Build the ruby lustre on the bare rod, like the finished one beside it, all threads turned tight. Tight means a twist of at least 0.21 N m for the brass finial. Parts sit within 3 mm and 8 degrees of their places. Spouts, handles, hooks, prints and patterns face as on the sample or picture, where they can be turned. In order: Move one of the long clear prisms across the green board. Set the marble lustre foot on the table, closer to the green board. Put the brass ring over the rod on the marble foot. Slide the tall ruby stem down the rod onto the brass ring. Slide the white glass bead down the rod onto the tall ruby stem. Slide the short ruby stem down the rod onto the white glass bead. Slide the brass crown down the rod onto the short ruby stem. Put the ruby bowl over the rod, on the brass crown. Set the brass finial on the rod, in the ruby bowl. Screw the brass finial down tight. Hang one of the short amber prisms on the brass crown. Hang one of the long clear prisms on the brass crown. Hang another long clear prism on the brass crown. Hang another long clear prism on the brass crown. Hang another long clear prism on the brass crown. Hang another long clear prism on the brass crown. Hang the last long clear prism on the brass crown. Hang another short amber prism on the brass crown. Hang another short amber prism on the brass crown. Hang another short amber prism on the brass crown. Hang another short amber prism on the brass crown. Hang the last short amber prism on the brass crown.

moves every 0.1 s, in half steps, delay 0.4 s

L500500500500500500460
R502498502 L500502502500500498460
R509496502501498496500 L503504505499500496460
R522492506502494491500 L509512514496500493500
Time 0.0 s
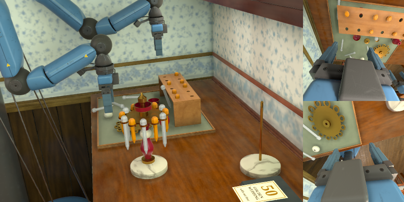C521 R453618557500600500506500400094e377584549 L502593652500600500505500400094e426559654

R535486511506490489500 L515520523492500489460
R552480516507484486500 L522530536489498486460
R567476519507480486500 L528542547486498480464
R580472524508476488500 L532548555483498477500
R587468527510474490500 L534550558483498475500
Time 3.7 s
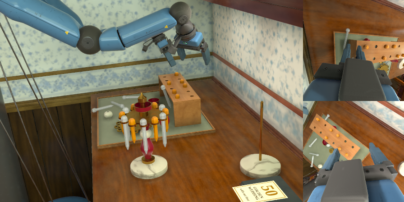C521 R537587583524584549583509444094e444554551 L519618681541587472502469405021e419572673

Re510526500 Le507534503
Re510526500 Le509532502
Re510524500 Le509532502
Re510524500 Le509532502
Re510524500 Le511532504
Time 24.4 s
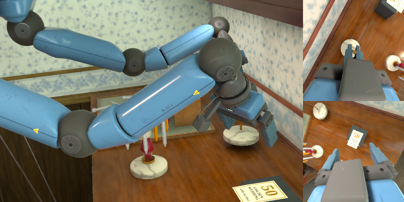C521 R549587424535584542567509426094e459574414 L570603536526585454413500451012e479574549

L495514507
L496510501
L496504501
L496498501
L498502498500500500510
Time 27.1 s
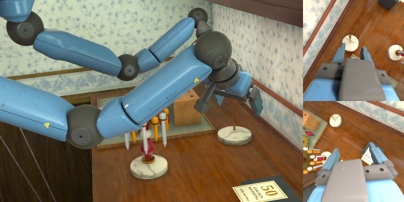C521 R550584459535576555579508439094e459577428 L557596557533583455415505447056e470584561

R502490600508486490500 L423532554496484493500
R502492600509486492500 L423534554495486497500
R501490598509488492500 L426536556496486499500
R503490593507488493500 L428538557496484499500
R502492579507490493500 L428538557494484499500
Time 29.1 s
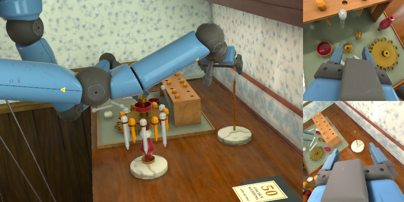C521 R552579520528561574594500465094e461563455 L482636620566570473461500408060e411620567

hold
hold
hold
L506504499
L511512496
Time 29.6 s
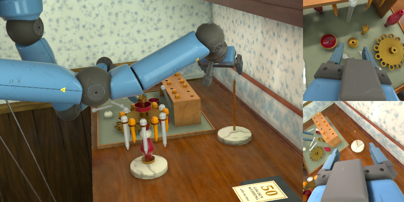C521 R552579520528561574594500465094e461563455 L479640625567570475465500406060e410620568

L521520492
L529528490
L531530490
L529528490
L523524491
L517516492
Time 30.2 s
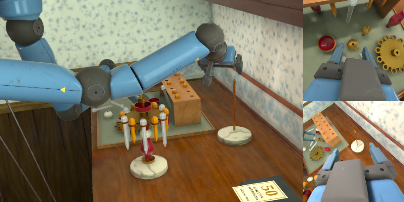C521 R552579520528561574594500465094e461563455 L483644624567570475465500406060e411620568

L509510496
L504504499
hold
hold
L500500500500500500468
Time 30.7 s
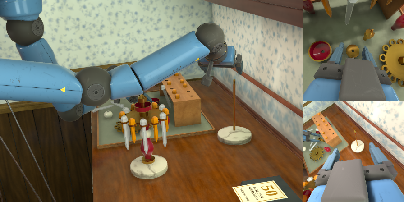C521 R552579520528561574594500465094e461563455 L489650621567570475465500406060e413621566

hold
hold
L500498498
hold
hold
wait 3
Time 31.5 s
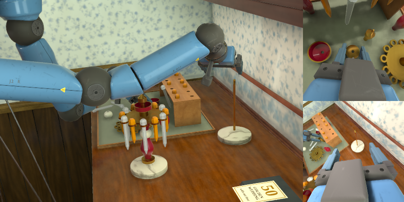C521 R552579520528561574594500465094e461563455 L490651621567570475465500406043e413621566

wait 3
L500490500
L500480498
L502468491
L504456481
L509442465500498500500
L519434453
L529432441
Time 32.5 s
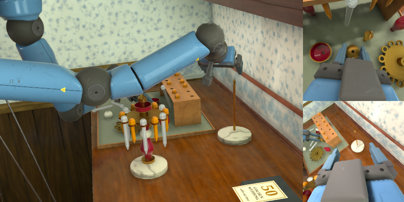C521 R552579520528561574594500465094e461563455 L490648621567570475465500406043e413620566

L537432433498498498500
L545436430
L551440430500498500500
L557444431500498500500
L564446432500498498500
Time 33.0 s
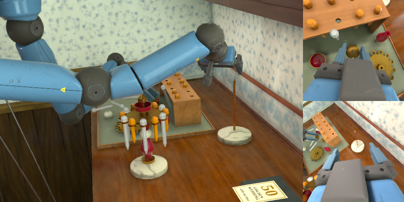C521 R552579520528561574594500465094e461563455 L495631609567570476466500406043e414622562

L568450433500498498500
L571452437500496500500
L571452439
L574454440500498500500
L576456442500496500500
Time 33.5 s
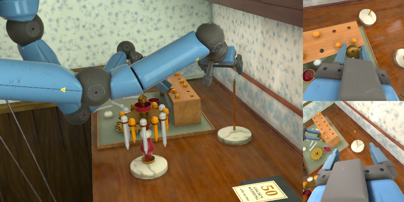C521 R552579520528561574594500465094e461563455 L511616589568570478469500405043e421621559

L578456441
L580458443500498498500
L583460444500498498500
L583462448
L584462452500498500500
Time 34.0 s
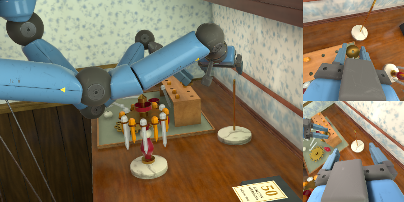C521 R552579520528561574594500465094e461563455 L532603572568570480472500404043e436616557

L583466455
L578474460500498500500
L565486468
L550496476500498498500
L530506488
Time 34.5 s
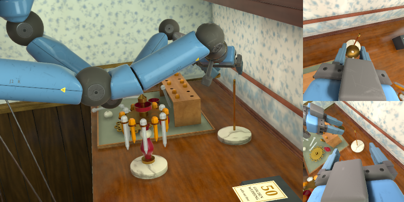C521 R552579520528561574594500465094e461563455 L556593557569570481474500404043e454605553

L515512495
L504512499
L500510502
hold
L498500500
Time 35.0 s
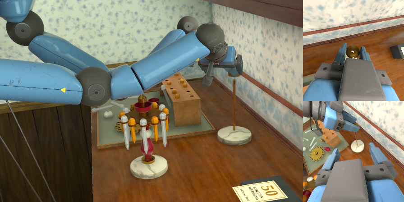C521 R552579520528561574594500465094e461563455 L570592550569570482475500403043e464596549

hold
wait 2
L496500499
hold
L494500499500500502500
L493500497
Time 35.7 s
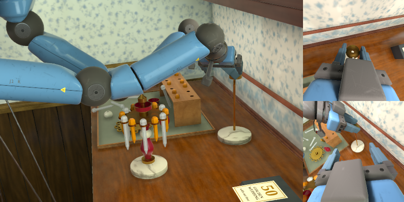C521 R552579520528561574594500465094e461563455 L571594550569570482475500403043e464597548

hold
hold
hold
hold
hold
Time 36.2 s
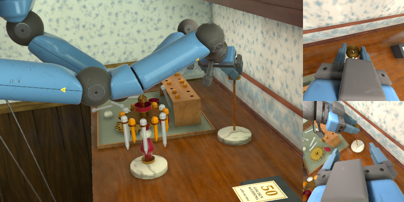C521 R552579520528561574594500465094e461563455 L569594550569570482475500403043e464597548

L498500500
L500504502
L500506502
L498508500
L498508500
L498508500
L498508500
L500510498
L500508498
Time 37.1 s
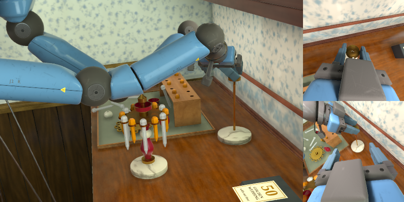C521 R552579520528561574594500465094e461563455 L570596550569570482475500403043e463598548

L498508500
L498508500
L500508500
L500508500
L498508500
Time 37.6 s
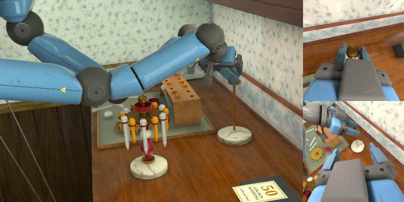C521 R552579520528561574594500465094e461563455 L570599550569570482475500403043e462599548

L498504500
hold
hold
L498506498
L498518498
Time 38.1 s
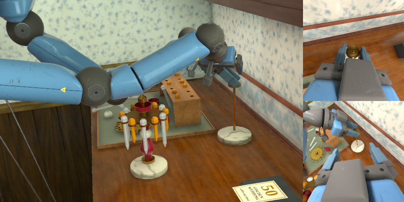C521 R552579520528561574594500465094e461563455 L570602550569570482475500403043e461600548

L500534500
L500548500
L498562500
L498572500
L500574500
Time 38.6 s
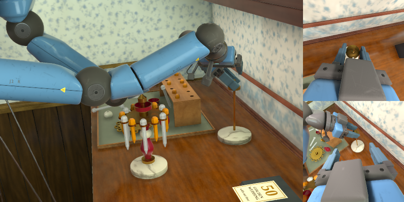C521 R552579520528561574594500465094e461563455 L569605550569570482475500403043e460601548

L500572500
L498572500
L498572500
L498566500
L498558500
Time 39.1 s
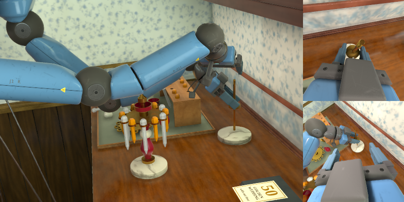C521 R552579520528561574594500465094e461563455 L570624550569570482475500403043e455606547

L498540498
L498526498
L500514500
L500506500500500500513
hold
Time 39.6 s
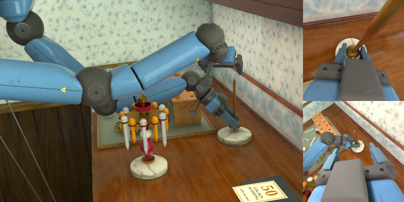C521 R552579520528561574594500465094e461563455 L570642550569570482475500403043e451609546

hold
hold
hold
hold
L494496501
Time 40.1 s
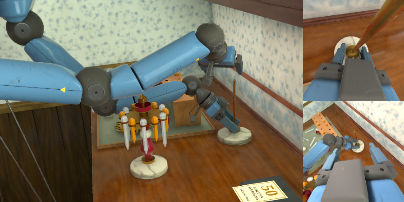C521 R552579520528561574594500465094e461563455 L570645550569570482475500403056e451609546

L490490502
L482482504
L475474507
L463464510
L453458510500500500503
L443452510
L435450511
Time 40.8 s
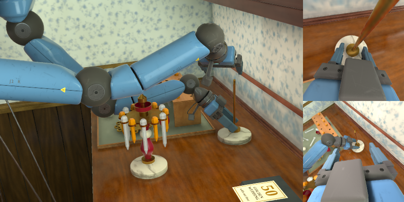C521 R552579520528561574594500465094e461563455 L567643550569570482475500403056e449610546

L427452513500498498500
L421456514
L416462517500498498500
L414466519
L411476524500498498500
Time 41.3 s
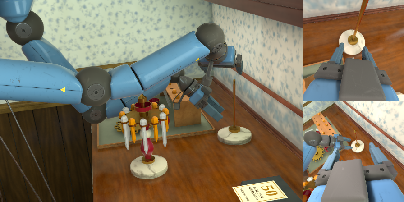C521 R552579520528561574594500465094e461563455 L554631553569570482475500403059e439616546

L409484527499498496500
L408494531499498496500
L411500532
L413510536500498498500
L418522537499496496500
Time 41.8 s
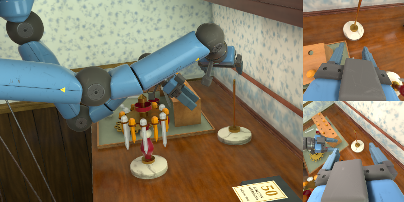C521 R552579520528561574594500465094e461563455 L530622559571569484478500403059e424623545

L428536537
L440544537499498496500
L458548533
L471544526500498498500
L483532518
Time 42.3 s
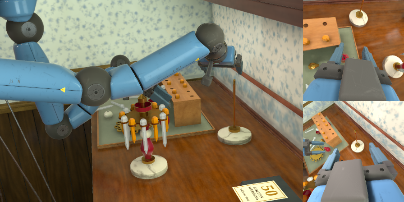C521 R552579520528561574594500465094e461563455 L506623568574566485480500402059e405627541

L492520510500498500500
L496510503
L498502500
hold
hold
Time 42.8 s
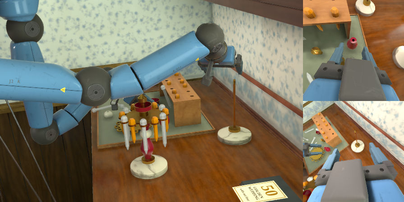C521 R552579520528561574594500465094e461563455 L495634576576564486482500402059e396627535

hold
L504504499
L512510498
L522520496
L529528494
L531530494
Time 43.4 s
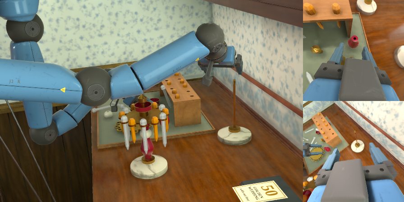C521 R552579520528561574594500465094e461563455 L494636577576564487482500402059e395627534

L529526494
L524520495
L516514497
L510508498
L506504499
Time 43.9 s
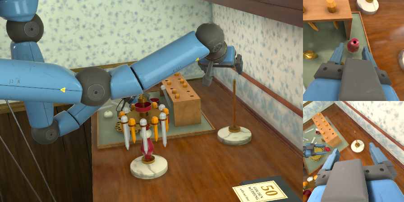C521 R552579520528561574594500465094e461563455 L501642575576564486482500402059e397627536

hold
hold
L498500500500500500467
hold
hold
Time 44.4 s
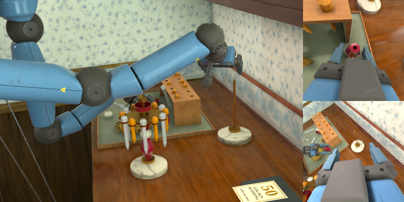C521 R552579520528561574594500465094e461563455 L505646575576564486482500402059e398627537

L500498500
hold
hold
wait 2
L500496500
L500488498
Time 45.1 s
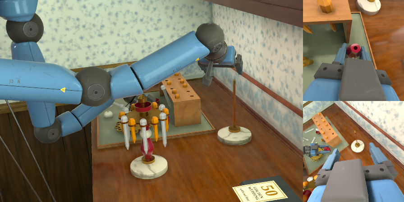C521 R552579520528561574594500465094e461563455 L505645575576564486482500402042e398627537

L500470492
L501456484
L504442469500500502500
L509432455
L520428447500500502500
L530430445500498502500
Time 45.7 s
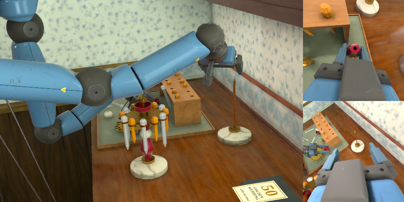C521 R552579520528561574594500465094e461563455 L505641573575564487482500402041e399627537

L545430450500498502500
L557432458500498502500
L569438470500498502500
L580442480502498500500
L585444487502496500500
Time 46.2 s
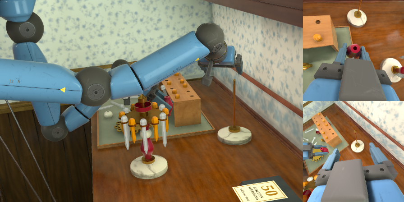C521 R552579520528561574594500465094e461563455 L511623560574566488484500401041e404627539

L586446493500496500500
L589448496500496498500
L589448498500494498500
L587446497499494496500
L585446495499494496500
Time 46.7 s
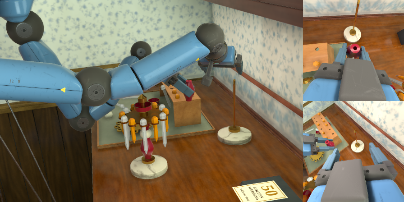C521 R552579520528561574594500465094e461563455 L532607554573567491487501401041e428621544

L580446494499494496500
L574450491499494496500
L558464492499494496500
L542480494499496496500
L525496495
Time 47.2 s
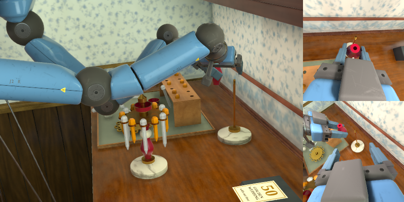C521 R552579520528561574594500465094e461563455 L557592552575566494492501400041e452608546

L510508498
L502510502500500498500
L500508500
hold
L498500500
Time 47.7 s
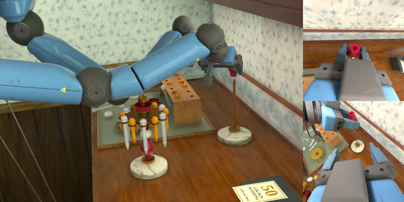C521 R552579520528561574594500465094e461563455 L570587550577564497496500400041e463599544

hold
hold
hold
hold
L500502500
L500506498
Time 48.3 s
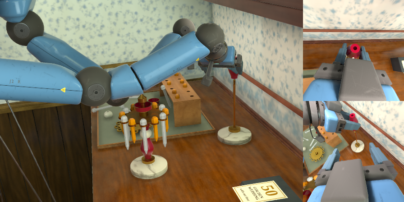C521 R552579520528561574594500465094e461563455 L570588551577564497496500400041e462600544

L500508498
L498508500
L498510500
L498508500
L498508500
L500508500
L500508500
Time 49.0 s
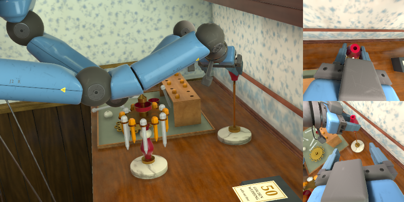C521 R552579520528561574594500465094e461563455 L570590550577564497496500400041e461600544

L498508498
L498510500
L498508500
L498506500
L500504500
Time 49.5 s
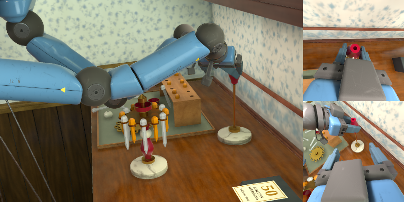C521 R552579520528561574594500465094e461563455 L570593550577564496496500400041e460602544

hold
hold
hold
L498504500
L498514500
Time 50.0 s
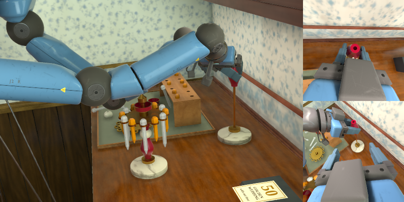C521 R552579520528561574594500465094e461563455 L570596550577564496496500400041e459603544

L498532500
L498546500
L498560500
L500566500
L498570500
L498570500
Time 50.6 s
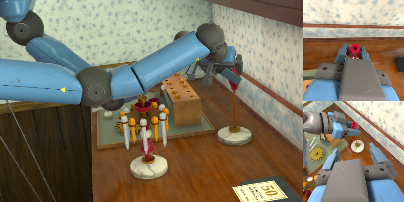C521 R552579520528561574594500465094e461563455 L570600550577564496496500400041e457604544

L500568500
L498568500
L498560500
L498552500
L498538500
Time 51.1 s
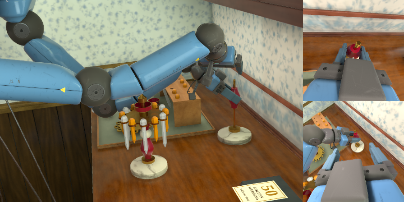C521 R552579520528561574594500465094e461563455 L570618550577564497496500400041e451609543

L500524500
L500512500
L498504500498498500513
hold
L498500500500500500500
